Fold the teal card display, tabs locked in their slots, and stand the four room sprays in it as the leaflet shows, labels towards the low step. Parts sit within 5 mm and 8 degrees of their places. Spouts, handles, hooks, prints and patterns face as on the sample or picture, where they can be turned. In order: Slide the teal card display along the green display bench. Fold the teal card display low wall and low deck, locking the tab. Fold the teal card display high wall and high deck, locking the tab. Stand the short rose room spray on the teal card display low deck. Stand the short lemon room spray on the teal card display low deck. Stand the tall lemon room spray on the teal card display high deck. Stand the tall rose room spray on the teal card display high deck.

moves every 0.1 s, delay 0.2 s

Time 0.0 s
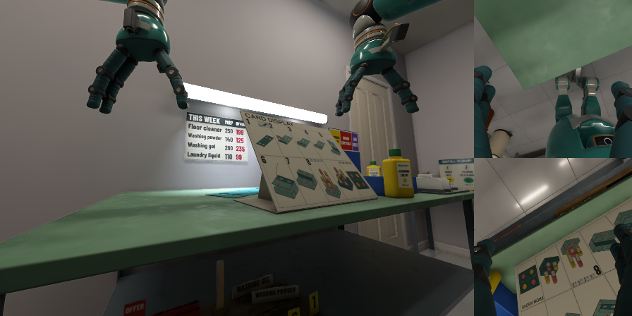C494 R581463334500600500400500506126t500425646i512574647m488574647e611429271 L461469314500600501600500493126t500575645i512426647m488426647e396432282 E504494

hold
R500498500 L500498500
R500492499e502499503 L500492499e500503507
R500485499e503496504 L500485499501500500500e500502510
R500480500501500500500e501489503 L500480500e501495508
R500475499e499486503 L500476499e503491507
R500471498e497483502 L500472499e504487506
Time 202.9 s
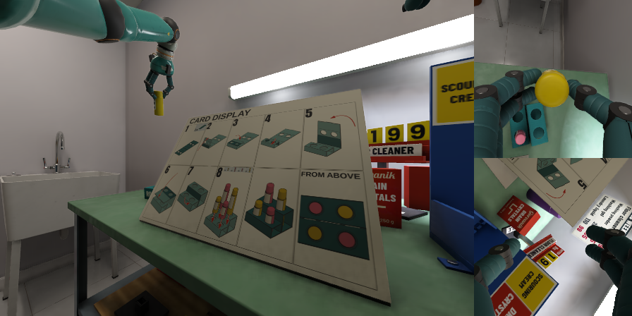C500 R562461290493556583449427545073t500454646i512544646m488545647e613431185 L419432417460576551556476579026t500522645i512480646m488477646e431430327 E540500

B497527507
B498525506
B498522506
B498520506
B498518505
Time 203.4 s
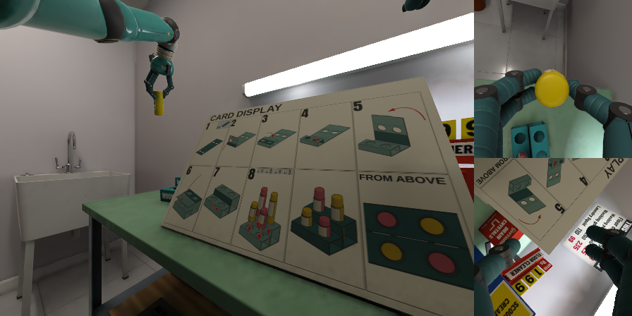C500 R562461290493556583449427545073t500454646i512544646m488545647e613431184 L419432417460576551556476579026t500522645i512480646m488477646e432430327 E540500

B499516504
B499513503
B499511503
B499508502
B500505501
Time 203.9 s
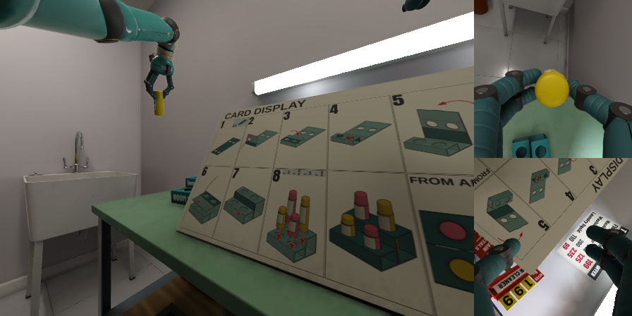C500 R562461290493556583449427545073t500454646i512544646m488545647e613431184 L419432417460576551556476579026t500522645i512480646m488477646e432430326 E540500

hold
hold
hold
hold
hold
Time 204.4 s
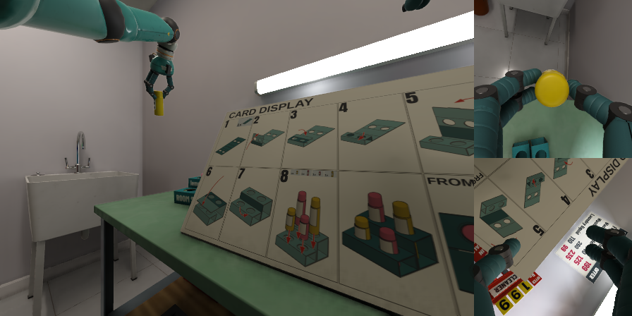C500 R562461290493556583449427545073t500454646i512544646m488545647e614431183 L419432417460576551556476579026t500522645i512480646m488477646e433430326 E540500

hold
hold
L501499498
L505498492499498500500
L511498485498495499500
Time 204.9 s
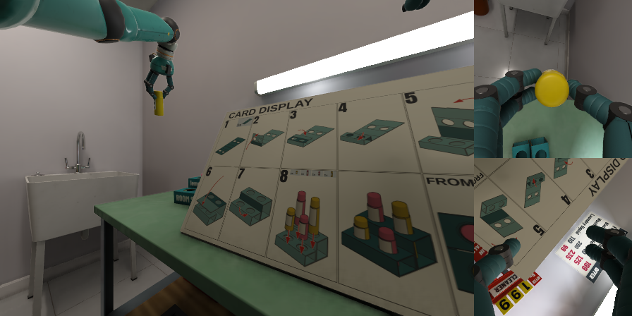C500 R562461290493555583449427545073t500454646i512544646m488545647e614431183 L419432417460576551556476579026t500522645i512480646m488477646e433430326 E540500

L518504480496490498500
L523511478493486497500
L528520478492484496500
L532527478493483496500
L532532478494484496500e502503503
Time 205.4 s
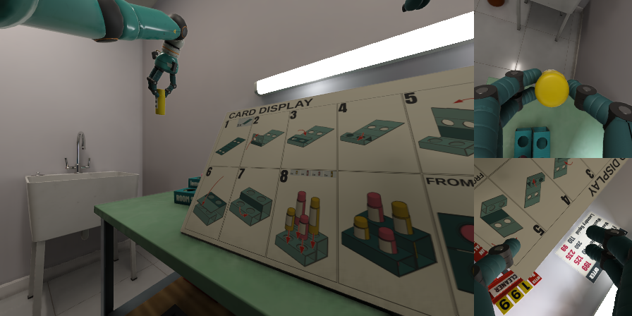C500 R562461290493555583449427545073t500454646i512544646m488545647e614431183 L427435408455581538541481589026t500522645i512480646m488477646e434430327 E540500

L531536479494485495500e501498499
L530539480494486494500e500498499
L529540482495486495500e501502502
L527542483495487495500e500507504
L525544485495487494500e500511506
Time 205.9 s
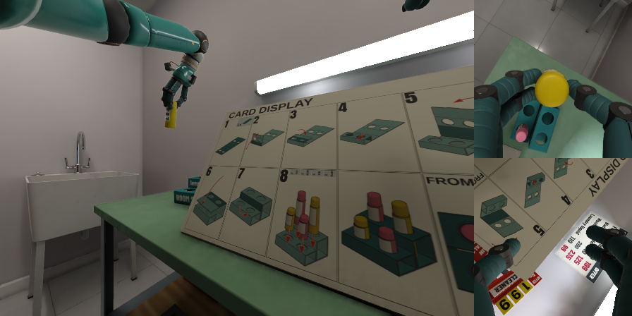C500 R562461290493555583449427545073t500454646i512544646m488545647e614431183 L445454396454588516513489599026t500522645i512480646m488477646e435431327 E540500

L522545487496487494500e499512506
L520546488497487494500
L518548490497487494500
L515549492497488494500
L511548494498491496500
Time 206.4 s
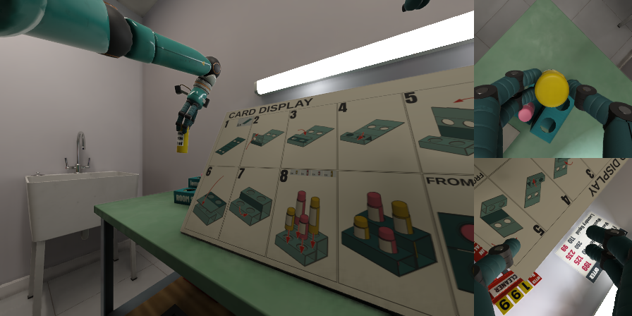C500 R562461290493555583449427545073t500454646i512544646m488545647e614431183 L457479388461592499487496599026t500522645i512480646m488477646e434437331 E540500

L508545496499495497500
L504532498
L501519498
L501509499
hold
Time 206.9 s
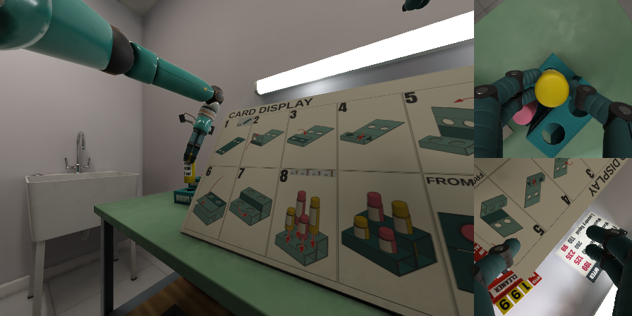C500 R562461290493556583449427545073t500454646i512544646m488545647e614431183 L462502385467594492476500597026t500522645i512480646m488477646e433443333 E540500

hold
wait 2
L499499500
hold
L500499500
hold
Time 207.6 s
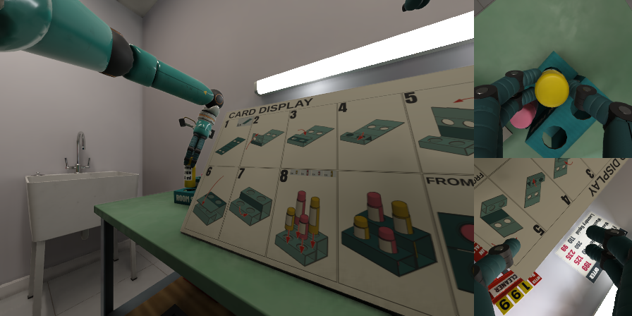C500 R562461290493555583449427545073t500454646i512544646m488545647e614431183 L462503385467594492476499597026t500522645i512480646m488477646e432444333 E540500

hold
Lm500520493
hold
L499502501
L499505501
L499506500
L499505500
L499505500
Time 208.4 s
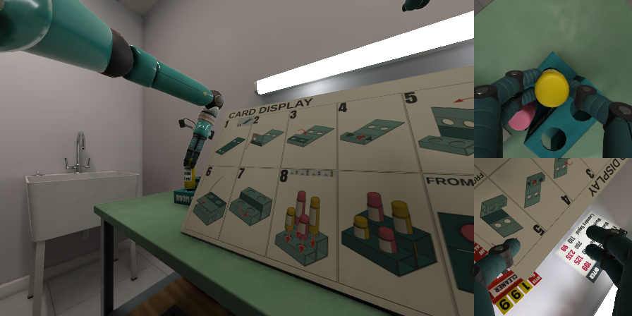C500 R562461290493555583449427545073t500454646i512544646m488545647e614431183 L462505385467594492476500597026t500522645i512480646m488477646e432444333 E540500

L500505500
L500505500
L500505500
L500503500
hold
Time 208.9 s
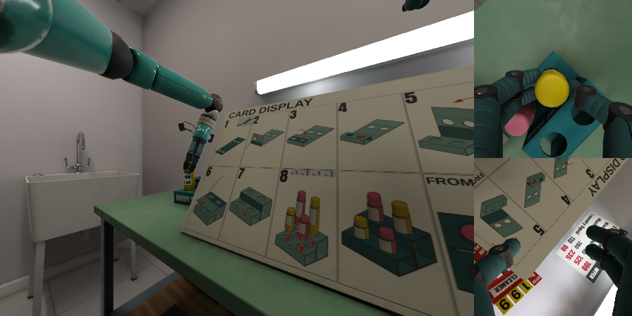C500 R562461290493555583449427545073t500454646i512544646m488545647e614431183 L462507386467594492476499597026t500522645i512480646m488477646e432445334 E540500

hold
L501506500e503497500
L501513501e503500501
L501516501
L500517501
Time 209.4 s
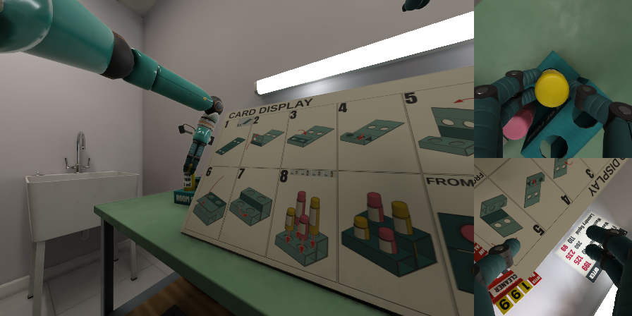C500 R562461290493555583449427545073t500454646i512544646m488545647e614431183 L462511386467594492476499597026t500522645i512480646m488477646e433445334 E540500

L500513501
L500508500
hold
L500501500t500483494i500513496m500515495
Lt500494498i500504499m500505499
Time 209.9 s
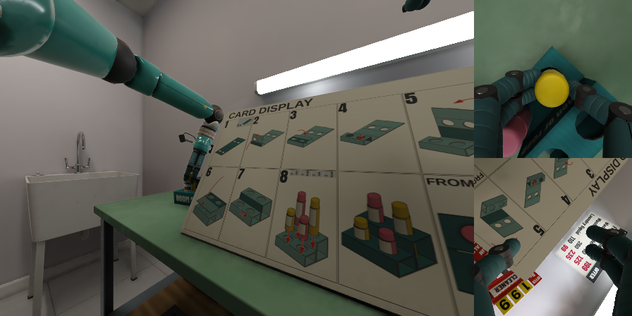C500 R562461290493555583449427545073t500454646i512544646m488545647e614431183 L462516386467594493476499597026t500522645i512480646m488477646e433447335 E540500

Lt500501500i500499500m500499500
Lt500502500i500498500m500498500
Lt500503500i500497500m500497500
Lt500504500i500496500m500496500
Lt500510500i500489500m500491500
Lt500508500i500491500m500494500
Li500494500m500497500
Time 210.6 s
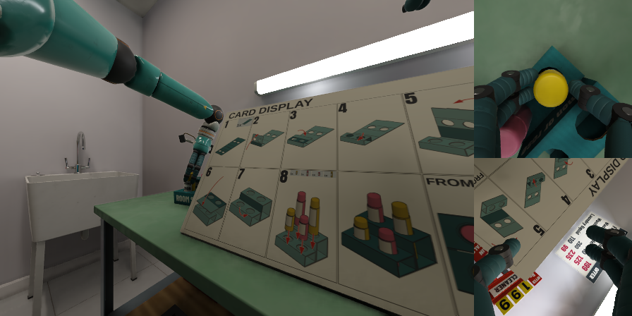C500 R562461290493556583449427545073t500454646i512544646m488545647e614431183 L462517386467594492476500597039t500528645i512473647m488471647e434447335 E540500

hold
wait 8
L501491500
L503481501
L505467503501502501500
L507457505501505502500
